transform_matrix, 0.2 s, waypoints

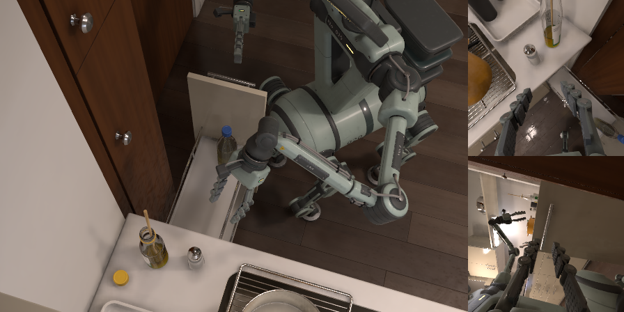R 332 -209 312, 55 84 -3, -3 -2 -100, 27. L 635 289 490, 49 13 -86, 25 -97 0, 62. Camera 856 737 1762, -21 -39 -90, -88 47 0
right matrix: 0.837 -0.026 0.546 0.332 -0.547 -0.024 0.837 -0.209 -0.009 -0.999 -0.035 0.312; gripper: 0.027
left matrix: 0.833 0.254 0.492 0.635 0.218 -0.967 0.130 0.289 0.509 -0.001 -0.861 0.490; gripper: 0.062

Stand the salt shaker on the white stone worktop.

right matrix: 0.838 -0.025 0.545 0.333 -0.546 -0.025 0.838 -0.209 -0.007 -0.999 -0.035 0.313
left matrix: 0.836 0.251 0.488 0.634 0.216 -0.968 0.128 0.289 0.505 -0.002 -0.863 0.490
